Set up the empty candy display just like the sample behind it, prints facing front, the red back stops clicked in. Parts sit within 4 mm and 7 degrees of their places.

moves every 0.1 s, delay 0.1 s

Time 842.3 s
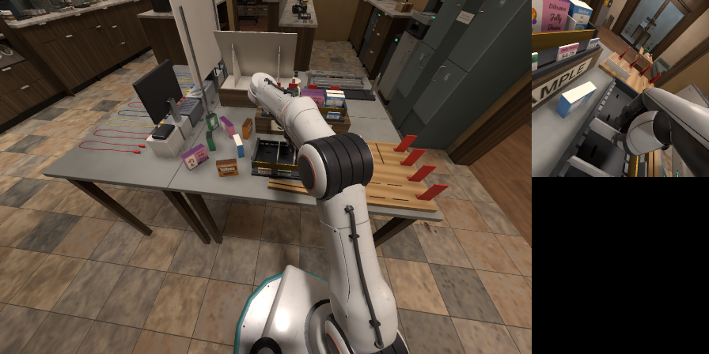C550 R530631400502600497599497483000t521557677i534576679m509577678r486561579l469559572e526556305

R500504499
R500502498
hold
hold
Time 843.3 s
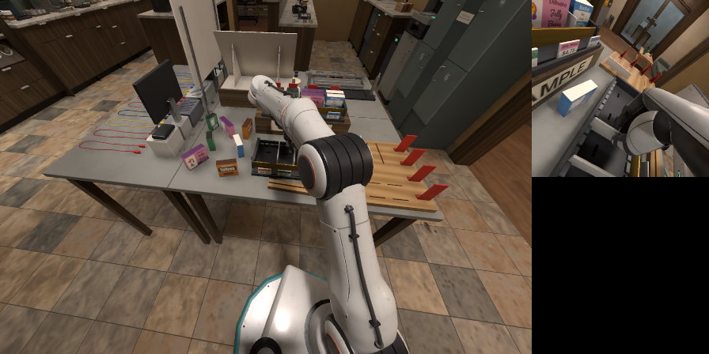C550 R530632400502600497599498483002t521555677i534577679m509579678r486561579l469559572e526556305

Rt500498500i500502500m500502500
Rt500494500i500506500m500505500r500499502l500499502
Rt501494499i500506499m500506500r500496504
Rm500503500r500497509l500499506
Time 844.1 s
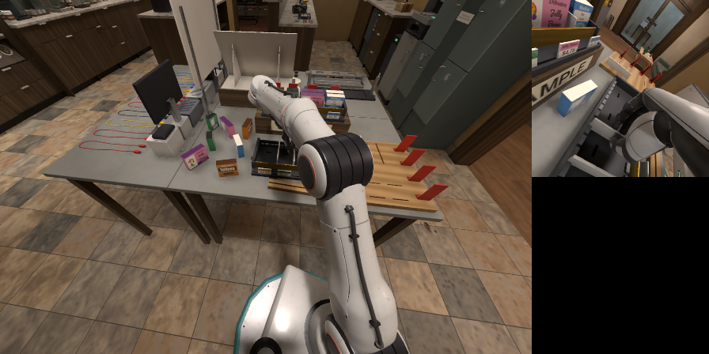C550 R530632400502600497599498483015t521549677i534585678m509584678r486557588l470555581e526556305

Rr500500503l501500503
Rr500500503
Rr500500503
R500498499t500499499i500501500m500501500r500500503
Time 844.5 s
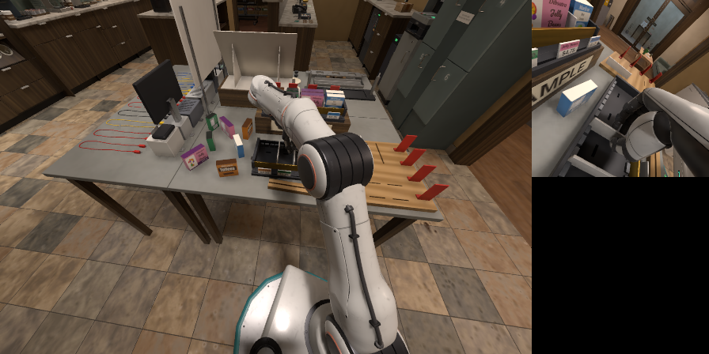C550 R530632400502600497599498483014t522549677i534584678m509584678r486557592l470556584e526556305

R500491499
R501482499
R506471500
R514465501
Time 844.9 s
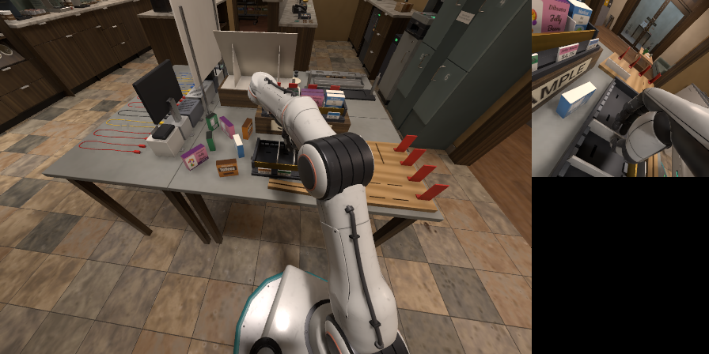C550 R530627400502600497599498483016t521548676i534585678m509585678r486557594l470556585e527555304

R528468502
R541477504500500501500
R550488506501499501500
R552496506
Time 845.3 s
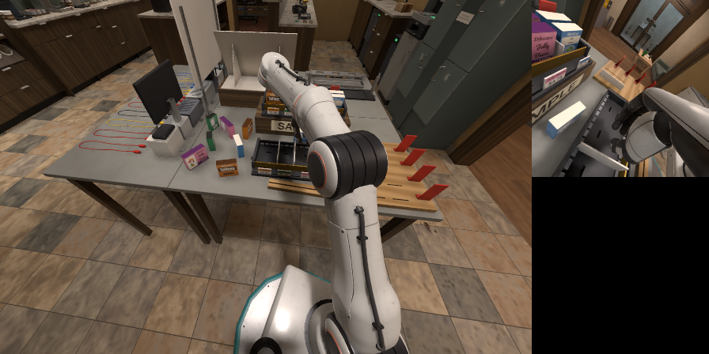C550 R544615402501600498599499483016t521548676i534585678m509585678r486557594l470556585e533552303

R552501505
R552503505501500500500
R552505505501499500500
R551505505
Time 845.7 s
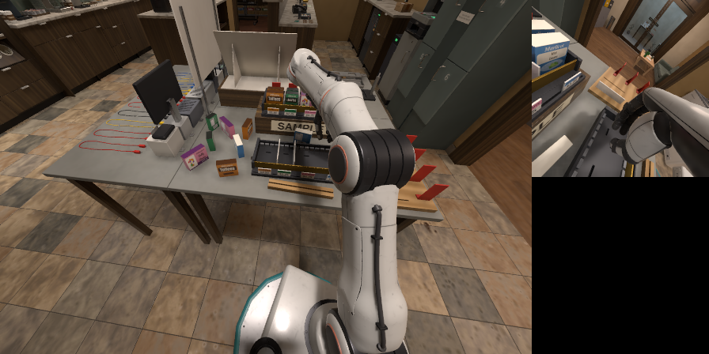C550 R566616405500600498599500484016t521548676i534585678m509585678r486557594l470556585e542552303

R552506506
R552506506502500500500
R552506506
R550506505502499500500
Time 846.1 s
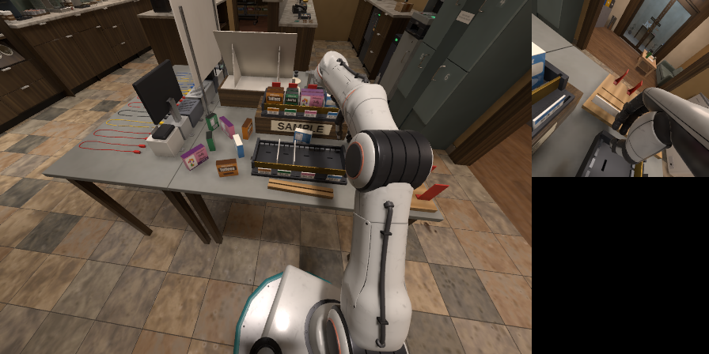C550 R589619408499600499599500485016t521548676i534585678m509585678r486557594l470556585e550554306

R545508505
R538508504
R528510502
R517509501
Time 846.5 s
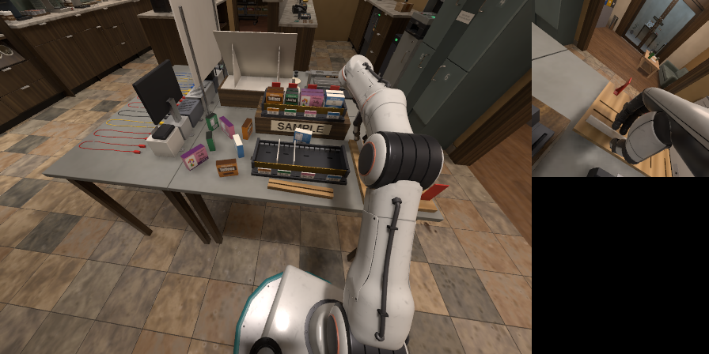C550 R607623410499600499599501486016t521548676i534585678m509585678r486557594l470556585e556558308

R508506500
hold
hold
hold
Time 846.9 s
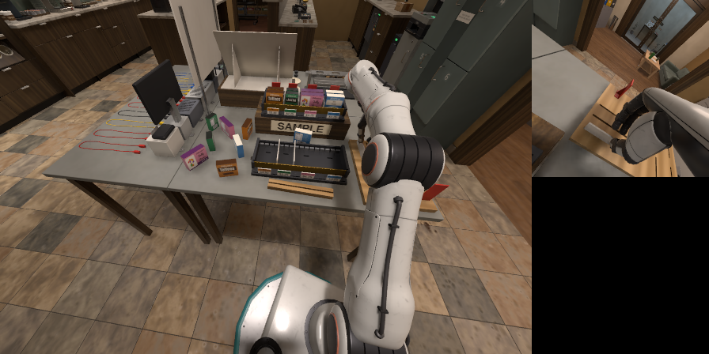C550 R610625410499600500599501486016t521548676i534585678m509585678r486557594l470556585e557558309

hold
hold
R500504500
R500510501
R500516500
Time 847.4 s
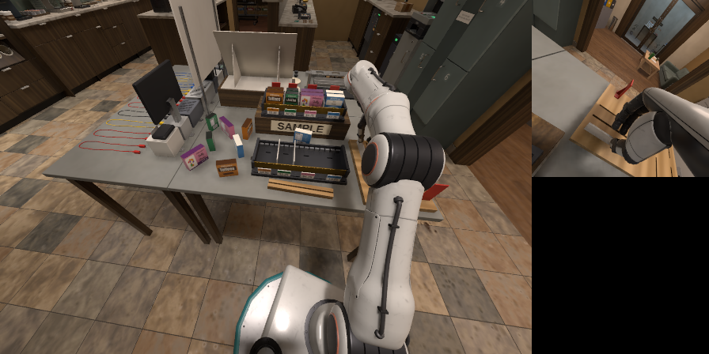C550 R610627411500600500599500486016t521548676i534585678m509585678r486557594l470556585e557559309

R500516499501500501500
R500513499
R500509499
hold
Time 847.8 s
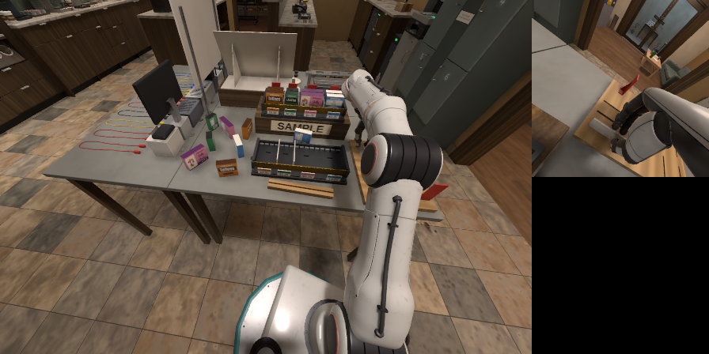C550 R610633411499600500599501486016t521548676i534585678m509585678r486557594l470556585e557559309

R500501498
hold
hold
Rt500502500i500498500m500497500
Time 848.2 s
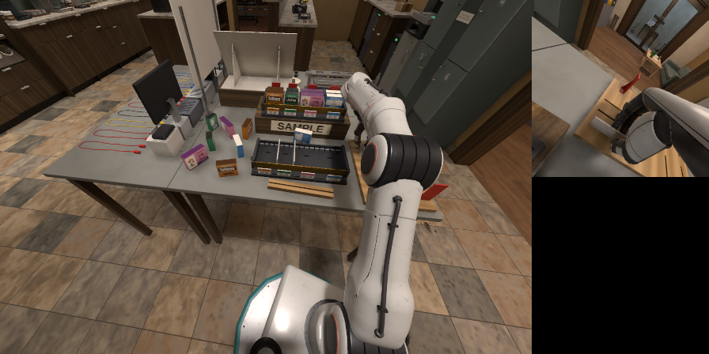C550 R610634411499600500599501486016t521548676i534585678m509585678r486557594l470556585e557559309

Rt500504500i500496500m500495500
Ri500496500m500495500
Rt500503500i500495500m500495500
Rt500503500i500495500m500495500
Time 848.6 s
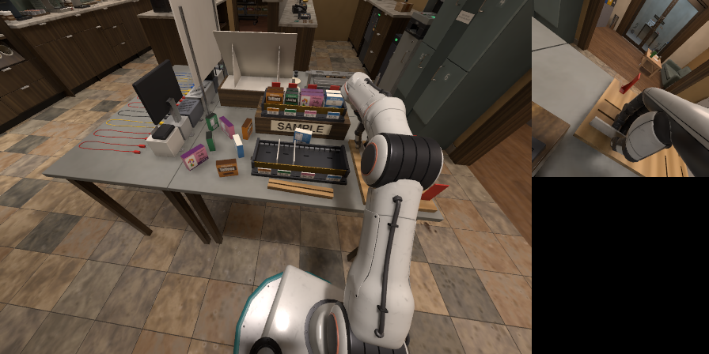C550 R610634411499600500599501486007t522552676i534580678m509580678r486557594l470556585e557559309

Rt500503500i500495500m500495500
Rt500503500i500495500m500495500
Rt500501500i500499500m500499500
Rt500507498i499498499m499497498r500500497l500500498
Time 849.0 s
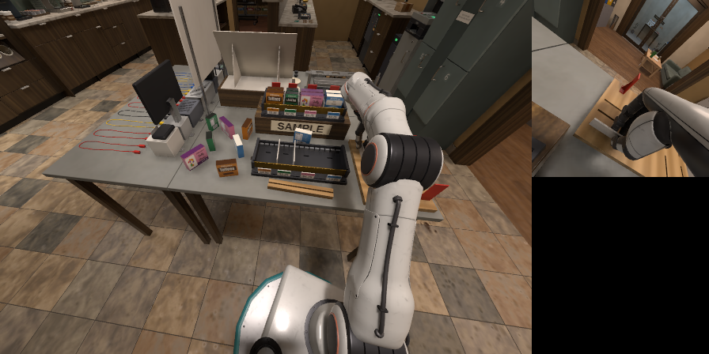C550 R610634411499600500599501486002t522553677i534576678m509576679r486557594l470556585e557559309

Rt501513495i498496497m499495496r500500496l501500496
Rt501514495i498494497m499493496r500500496
Rt501513496i499493498m499492497r500500496l501501496
Rr500500496l501501496
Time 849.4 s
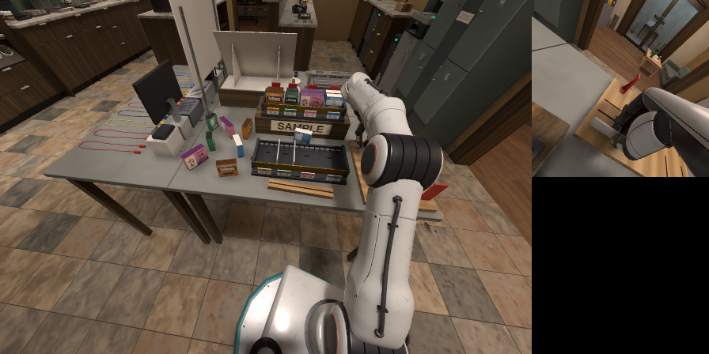C550 R610634411499600500599501486000t521555676i533576677m509576678r486557589l470556581e557559309

Rr500500496
Rr500501496l500501497
Rm500493496r499501496l500500497
Rr499501496l500501497
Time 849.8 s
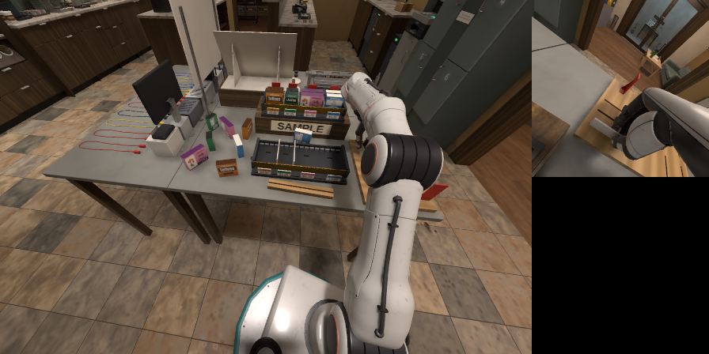C550 R610634411499600500599501486000t521555676i534575678m508575678r486557584l470557576e557559309

hold
R499499499r500501497l500501498
hold
Rr500502498l500501498
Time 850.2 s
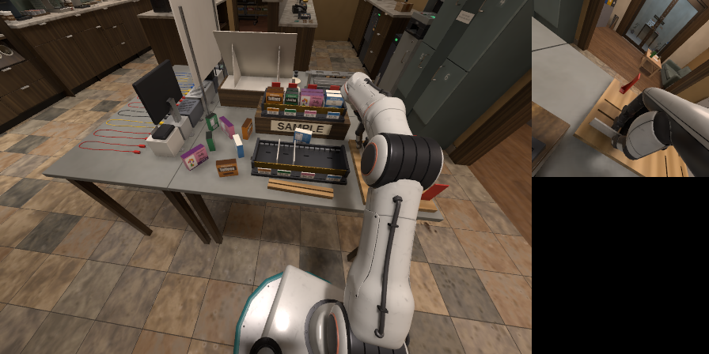C550 R610634411499600500599501486000t521555676i534575678m509575678r486558581l469558573e557559309

hold
hold
R500490499r499502499
R499481499
R492470497
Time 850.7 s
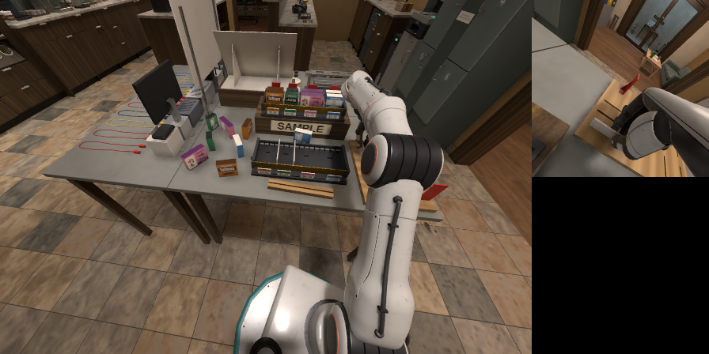C550 R610630411499600501599501486000t521555676i534575678m509575678r486561579l469559572e557558309

R483466494
R468470489500500502500
R456480485500500503500
R450490483500499502500
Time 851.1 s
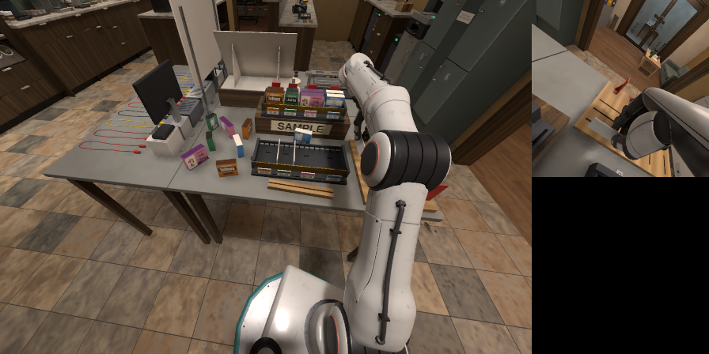C550 R596619407497600501599503486000t521555676i534575678m509575678r486561579l469559572e552552303

R449496483500499503500
R448499482
R449500482499500503500
R454502484499500503500
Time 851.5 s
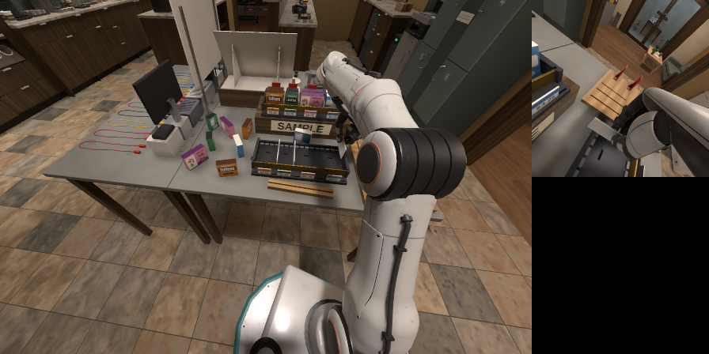C550 R574618400494600502599506487000t521555676i534575678m509575678r486561579l469559572e545545295

R460504487500500503500
R471507490500500503500
R482508492
R492505495
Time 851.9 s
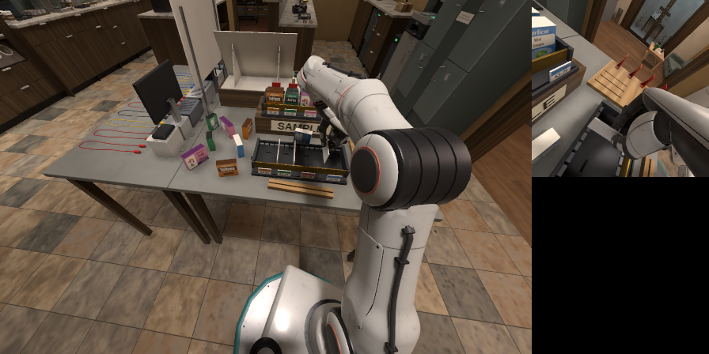C550 R560621396491600502599509487000t521555676i534575678m509575678r486561579l469559572e541543291

R498501498
hold
hold
hold
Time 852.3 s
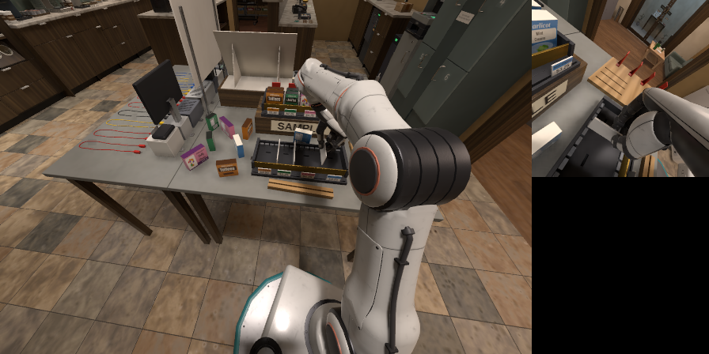C550 R560621396491600502599509487000t521555676i534575678m509575678r486561579l469559572e541543292

R500500499499500498500
R500501499499500495500
R499502498500500493500
R499502498500500494500
R500503499500500496500
